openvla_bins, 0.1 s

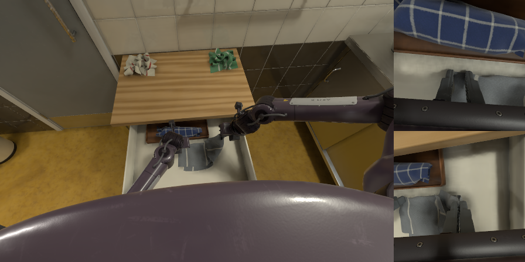R 128 16 757, -23 23 95, 97 0 24, 2. L -87 76 834, 3 17 98, 99 -12 0, 19. Base. Camera 786, 0 -47 -88

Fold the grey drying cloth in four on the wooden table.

128 128 128 128 128 128 6 128 128 128 128 128 128 30 128 128 128
